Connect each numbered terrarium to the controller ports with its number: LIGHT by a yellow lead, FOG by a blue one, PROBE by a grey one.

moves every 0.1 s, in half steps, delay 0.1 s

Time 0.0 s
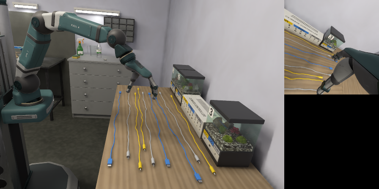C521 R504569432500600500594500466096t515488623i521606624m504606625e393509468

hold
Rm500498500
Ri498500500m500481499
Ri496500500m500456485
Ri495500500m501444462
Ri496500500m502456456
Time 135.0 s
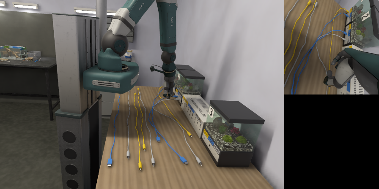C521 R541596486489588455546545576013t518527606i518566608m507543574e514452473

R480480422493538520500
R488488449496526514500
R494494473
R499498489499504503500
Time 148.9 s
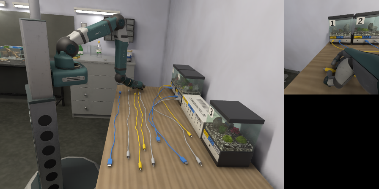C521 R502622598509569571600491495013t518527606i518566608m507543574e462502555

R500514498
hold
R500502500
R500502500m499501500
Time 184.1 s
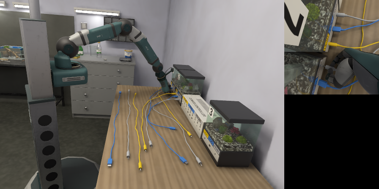C521 R563617586553549569501581442001t518535607i519556609m506545562e474508541

Rt503522485i505479483
Rt503524483i505477481
Ri506477481
hold
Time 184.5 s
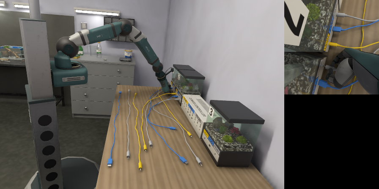C521 R563617586553549569501582442000t517535607i518556609m506545562e474508541

hold
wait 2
R504498499
R508496500
R512496503
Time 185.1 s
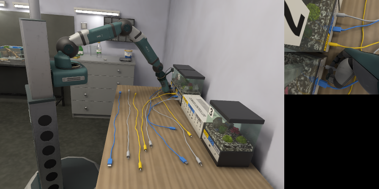C521 R563617586553549569501581442000t517536607i518556609m506545562e474509541

R516496503
R518496504
R516494501
R520494502
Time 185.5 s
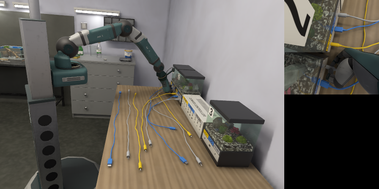C521 R565617587553549569500581442000t517536606i518556609m506545562e475510541

R522494503
hold
hold
R504494501
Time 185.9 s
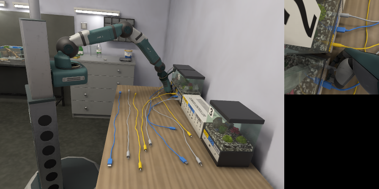C521 R567617587553549569500581442000t515537606i518557609m506545562e475511541

R500494502
hold
R500494500
hold
hold
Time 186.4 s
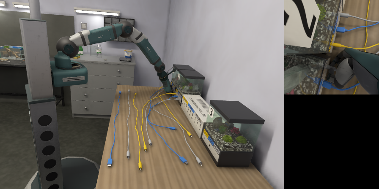C521 R567617587553549569500581442000t515537606i518557609m506545562e475511541

R498498500t503512493i503486492
R498500500500500500500t500499500i500499500
R498498498t500498500i500502500
R498498498t499495501i499504500
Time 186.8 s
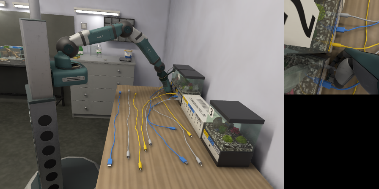C521 R566617587553549569500581442000t516536606i518557610m506545562e475511541

R499498496t500492500i499509498m500499503
R497498495t501494501m500498507
R493496496t502497500i500505498m500499508
R486490497i500500499m500499507
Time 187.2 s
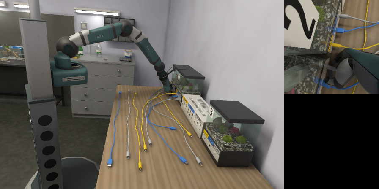C521 R566616587553549569500581442011t516529607i517566608m506544567e475510541

R478478497i500498500m500500505
R471466494498498500500m500500504
R466462476495492497500
R467464454491486494500
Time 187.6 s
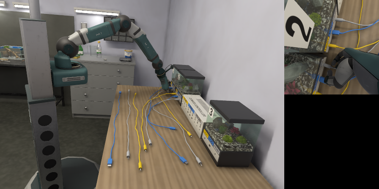C521 R561610585552549570502581441010t517529606i517565608m506543573e472504540

R474474423484478490500
R480488397478472487500
R483496384474468486500
R484498378472468486500
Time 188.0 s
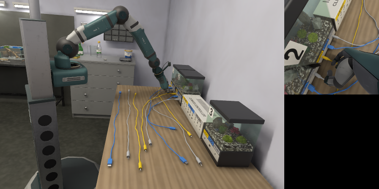C521 R555606567544554571519572433010t517529606i517565608m506544574e469493532

R484498376470468487500
R484500378470470489500
R479500379470470489500
R476498378467472491500
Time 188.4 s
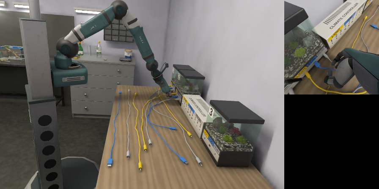C521 R551606541534566567541554426010t517529606i517565608m506544574e468487520

R471496379467472493500
R467498380467474493500
R465498382466474495500
R463498381466476497500
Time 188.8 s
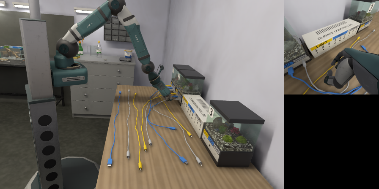C521 R545606516526579556559533426010t517529606i517565608m506544574e466482508

R465498382466476499500
R465498382465476501500
R465498382465476502500
R463498381464476504500
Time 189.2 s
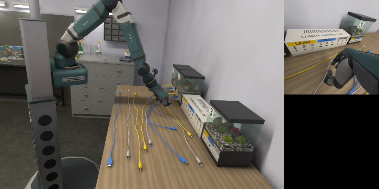C521 R538606494519589540571516431010t517529606i517565608m506544574e462479497

R463498381464476504500
R462500383464476506500
R462504383463476508500
R462508383463478510500
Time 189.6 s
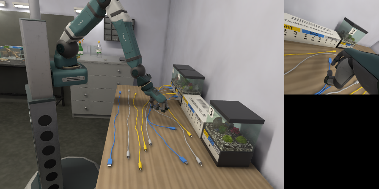C521 R529606465510598515583500444010t517529606i517565608m506544574e458478487

R464516384465478511500
R464524384464478513500
R462528385464476515500
R461528387464476517500
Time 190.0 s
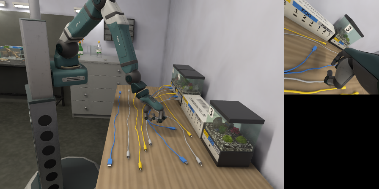C521 R521610440501599490591495460010t517529606i517565608m506544574e457481476

R464526392466478517500
R467524401470480516500
R475518425477484513500
R484512453486490509500
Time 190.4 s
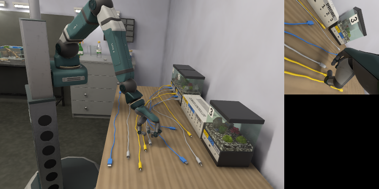C521 R514616418493594467597498475010t517529606i517565608m506544574e456487465

R491506476493496505500
R494502490
hold
hold
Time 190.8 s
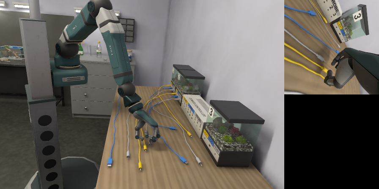C521 R513617413492592462598500479010t517529606i517565608m506544574e456490462

R500500500
hold
R500502500
R498512500
R498522500
R498528500
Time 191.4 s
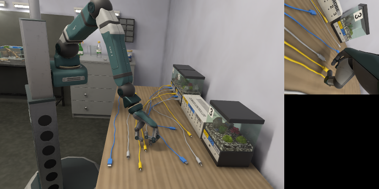C521 R513619413492592462598500479010t517529606i517565608m506544574e456490462

R498530500
R498524500
R500520500
R500512500
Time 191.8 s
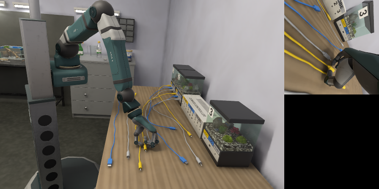C521 R512624413491592462598500478010t517529606i517565608m506544574e458494460

R500506500
hold
hold
Rt501501501
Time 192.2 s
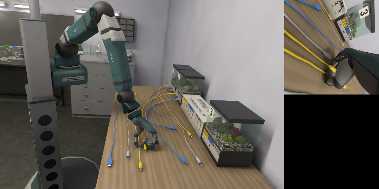C521 R512625413491592462598500478010t517529606i517565608m506544574e458495460

Rt501504501i501495500
hold
Rt501499501i501495500
Ri501495500
Ri500495500
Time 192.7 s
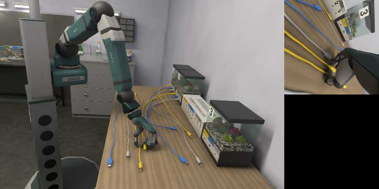C521 R512625413491592462598500478007t517530606i518560608m506544574e458495460

Ri500495500
Ri500495500
Ri501495500
Ri501495499
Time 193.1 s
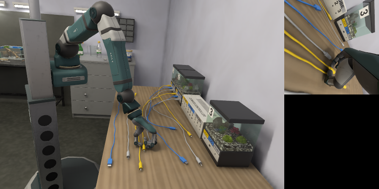C521 R512625413491592462598500478005t517529606i519555608m506544574e458495460

Rt501504499i501496497
Rt502515494i503488491m500500498
Rt503523488i504481484m500500497
Rt504525486i506477481
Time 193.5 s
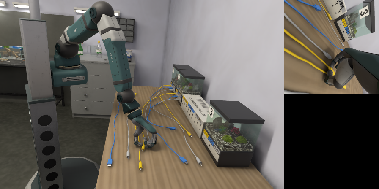C521 R512625413491592462598500478003t517531606i519553608m506544574e458495460

Rt504524485i506476480m500500497
Rt504525484i506475479m500500497
Rt504525483m500500497
Ri506474478m500500497
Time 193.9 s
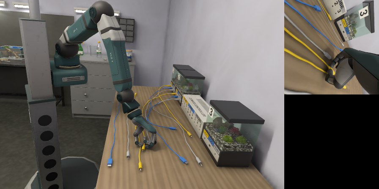C521 R512624413491592462598500479001t517533607i519554610m507544570e458495460

hold
Rm500500497
hold
R502504498t504525482i506474477m500500497
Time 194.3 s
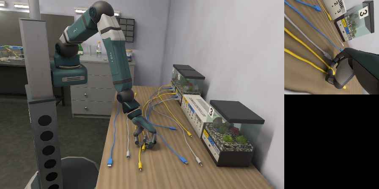C521 R512624413492592462598500478001t517533608i519554610m507544567e458495460

R502492498
R505478507500496502500
R511462523499488506500t503524483i506474478m500501498
R523454546497478512500t503520486i505477481
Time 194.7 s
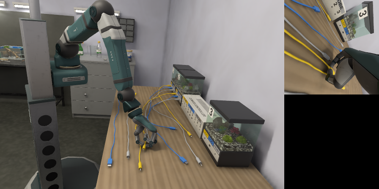C521 R513622413491592462598501479001t517534608i519555611m507544564e458493461

R538450568496468518500t502516489i504480485m500501498
R545448584496460520500t502512492i504483488m500501498
R548448590495456521500t502514491i504482487m500501499
R549452595495454521500t502516490i504480485
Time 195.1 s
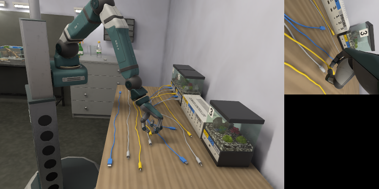C521 R519612426490590457599512501001t517534608i519555611m507545562e457485471

R550460599495454521500t502519488i505479483m500500501
R551474601493452521500t503521486i506477481
R553486604493448523500t503523483i506475478
R555496606493448523500t503525482i507474476
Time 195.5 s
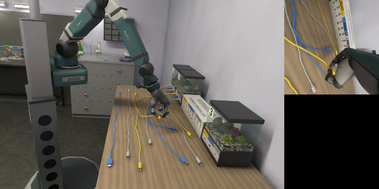C521 R529603446492586449590528533002t518533608i519554611m507546562e458480482

R554500608493448521500
R554502608493448521500
R554502608492448519500
R553510606492450519500
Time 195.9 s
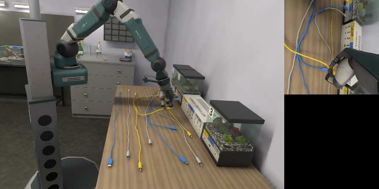C521 R541602468499582442565544562000t518534607i519553610m507546562e465483492

R549518603494450519500
R548530601494452517500
R548540599495454515500
R545544594495456515500
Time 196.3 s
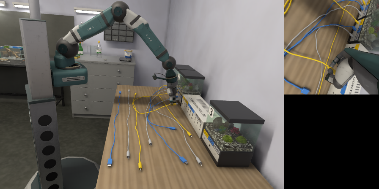C521 R552606489510579440532555577000t518534607i519553610m507546562e473492502

R542544587495458515500
R536536571495464511500
R524526550496476507500
R512514527499488504500
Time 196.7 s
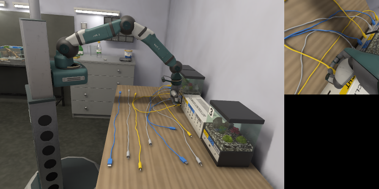C521 R561615507520578441501560580000t518534607i519553610m507546562e481506511

R506506511500494500500
Rt502521486i506477481
R500500500500500500500t501517489i505480484m500500499
R500500500t501513492i504484488
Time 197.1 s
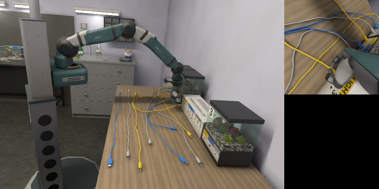C521 R563617511523578442495561579000t518534607i519553610m507546562e482510513

Rt500512493i503485489
Rm500500501
hold
hold
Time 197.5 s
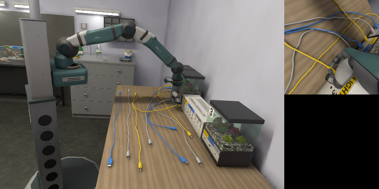C521 R563617511522578442495561579001t517534607i519553610m507546561e482510513

hold
hold
hold
hold
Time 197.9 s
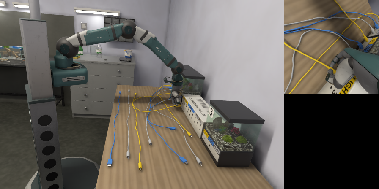C521 R563617511522578442495561579001t517534607i519553610m507546562e482510513

R494500501
R488498499500504498500
R483494502504512493500
R483490504505524487500
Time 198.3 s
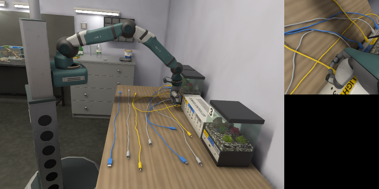C521 R562617511522578442496560580001t517534607i519553610m507546562e482509513

R488490510511536480500
R494490511514544474500t502515491i503483487
R495496511518548473500t503517490i504481485
R495500511521548472500t503519488i504479483
